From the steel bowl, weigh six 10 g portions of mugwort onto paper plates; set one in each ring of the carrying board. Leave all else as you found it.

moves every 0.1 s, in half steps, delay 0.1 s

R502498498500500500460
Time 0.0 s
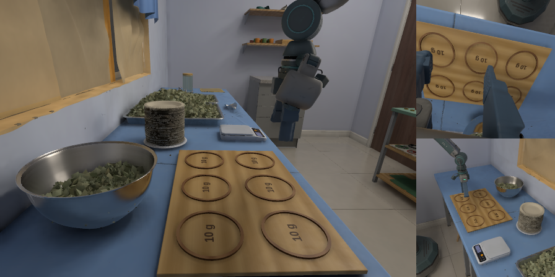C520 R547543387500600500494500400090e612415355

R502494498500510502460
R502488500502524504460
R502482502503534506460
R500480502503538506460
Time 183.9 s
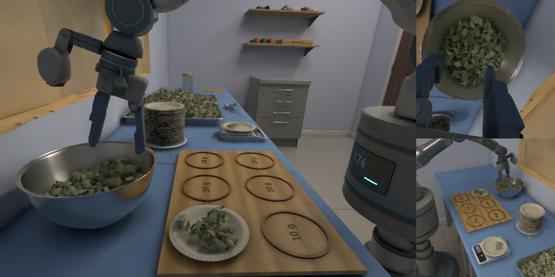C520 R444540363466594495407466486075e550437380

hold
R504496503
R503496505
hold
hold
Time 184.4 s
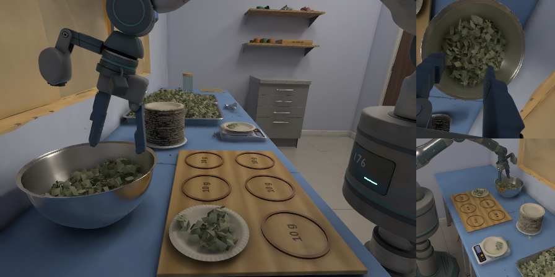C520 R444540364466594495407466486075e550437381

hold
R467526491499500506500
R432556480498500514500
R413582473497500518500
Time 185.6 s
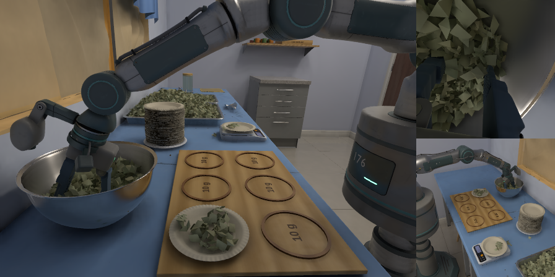C520 R424572358455589493412454487065e539474377

R518514505500500502473
R518518505
R518518505
R512512502
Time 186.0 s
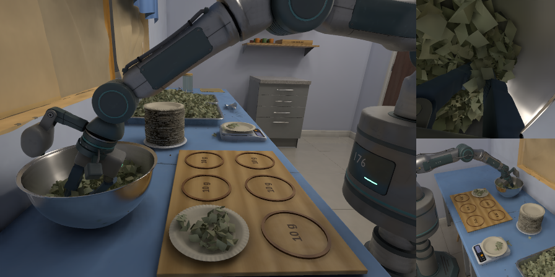C520 R427575358453588493413453487015e540471377

hold
R504500501
R504494501
R502464500
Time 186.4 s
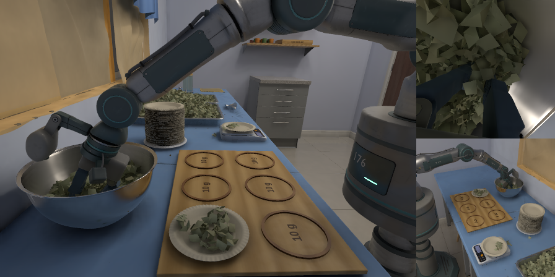C520 R428576358453588493413453487014e540471377

R502430502
R503406505499500508500
R507406507498500514500
R509418509497500524500
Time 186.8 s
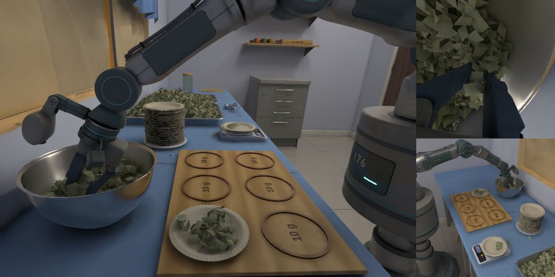C520 R428566358452587493414451487014e541461378

R508430511497502532500
R510442512497502534500
R511444506494498531500
R511446510494498529500
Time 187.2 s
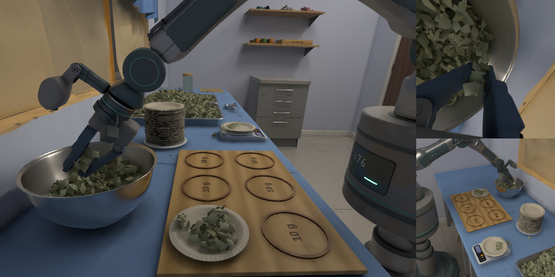C520 R430552360436576491425435489014e547445379

R512442514495500534500
R511450510498502528500
R508470503
R502490500499500504500
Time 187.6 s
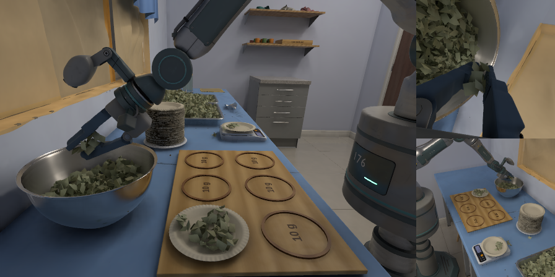C520 R432541362421560488440420491014e551436381

hold
hold
hold
hold
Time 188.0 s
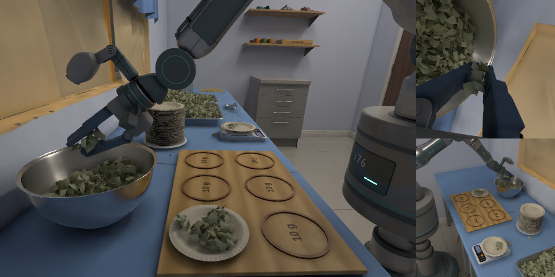C520 R432540362420559488442419491014e551435381

hold
hold
hold
hold
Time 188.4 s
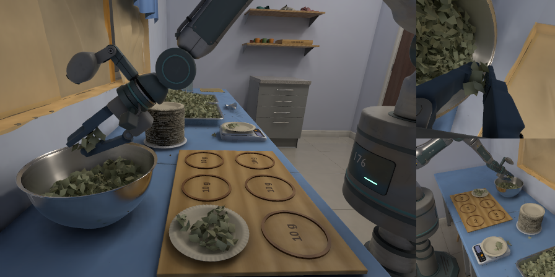C520 R432540362420559488442419491014e551435381

hold
hold
hold
hold
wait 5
